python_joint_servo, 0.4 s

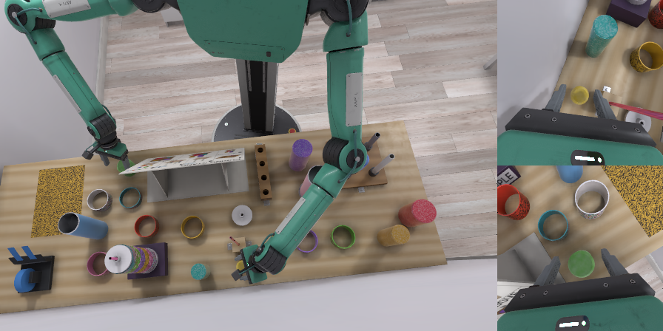R joints 38 80 -85 109 -147 38 69, 441 -488 876, 39 -6 -92, -15 -99 0, 82. L joints 53 14 -64 50 -107 54 -42, 748 58 876, 20 -46 -87, -91 -42 1, 55. Torso joints 820. Base. Camera 737 132 1975, -31 -9 -95, -15 99 -4
right.servo_j([0.668, 1.392, -1.486, 1.911, -2.571, 0.669, 1.206])
right.gripper.move(0.082)
left.servo_j([0.920, 0.241, -1.112, 0.867, -1.864, 0.946, -0.735])
left.gripper.move(0.055)
torso.move(0.820)
base.move(0.000, 0.000, 0.000)

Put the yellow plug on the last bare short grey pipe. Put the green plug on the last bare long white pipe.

right.servo_j([0.656, 1.331, -1.556, 1.845, -2.685, 0.627, 1.311])
left.servo_j([0.898, 0.167, -1.106, 0.713, -1.838, 0.885, -0.841])
